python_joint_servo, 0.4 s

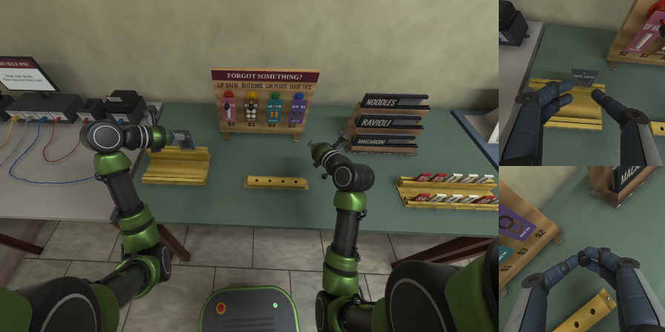R joints 11 -3 133 31 -64 112, 576 -280 130, 69 -24 -69, -59 -74 -33, 7, tips 0 -12 143, 12 12 146, -12 14 146. L joints 14 18 126 55 -105 89, 604 228 203, 71 -6 -71, -9 -100 0, 27, tips 0 23 145, 12 -21 146, -12 -21 146. Torso joints 506. Base. Head -3 54. Camera 106 -3 703, 59 -3 -81, -5 -100 0
right.servo_j([0.191, -0.057, 2.318, 0.536, -1.115, 1.962])
right.gripper.move(0.007)
right.move_thumb(0.000, -0.012, 0.143)
right.move_index(0.012, 0.012, 0.146)
right.move_middle(-0.012, 0.014, 0.146)
left.servo_j([0.244, 0.317, 2.207, 0.953, -1.836, 1.547])
left.gripper.move(0.027)
left.move_thumb(0.000, 0.023, 0.145)
left.move_index(0.012, -0.021, 0.146)
left.move_middle(-0.012, -0.021, 0.146)
torso.move(0.506)
base.move(0.000, 0.000, 0.000)
head.move(-0.048, 0.939)

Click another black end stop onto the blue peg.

right.servo_j([0.128, -0.083, 2.273, 0.681, -0.876, 1.617])
right.gripper.move(0.000)
right.move_thumb(0.000, 0.014, 0.129)
right.move_index(0.012, -0.010, 0.135)
right.move_middle(-0.012, -0.010, 0.134)
left.move_thumb(0.000, 0.022, 0.145)
